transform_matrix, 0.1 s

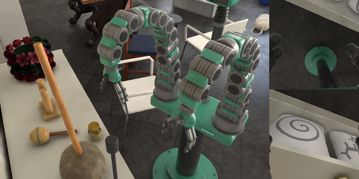R 525 -229 73, 0 0 -100, 0 100 0, 126, tips 0 -75 146, 12 74 147, -12 74 147. L 577 162 82, 22 -6 -97, -7 -100 4, 98, tips 0 58 147, 12 -57 148, -12 -57 148. Camera 1177 459 889, -58 -49 -64, -64 77 -1
right matrix: -1.000 -0.001 0.005 0.525 -0.001 1.000 0.001 -0.229 -0.005 0.001 -1.000 0.073; gripper: 0.126; thumb: 0.000 -0.075 0.146; index: 0.012 0.074 0.147; middle: -0.012 0.074 0.147
left matrix: 0.972 -0.070 0.223 0.577 -0.059 -0.997 -0.056 0.162 0.227 0.041 -0.973 0.082; gripper: 0.098; thumb: 0.000 0.058 0.147; index: 0.012 -0.057 0.148; middle: -0.012 -0.057 0.148

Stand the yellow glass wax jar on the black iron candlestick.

right matrix: -1.000 0.000 0.000 0.515 0.000 1.000 0.000 -0.234 0.000 0.000 -1.000 0.073
left matrix: 0.924 -0.112 0.365 0.589 -0.082 -0.992 -0.097 0.121 0.373 0.060 -0.926 0.093; gripper: 0.101; thumb: 0.000 0.058 0.146; index: 0.012 -0.057 0.147; middle: -0.012 -0.057 0.147
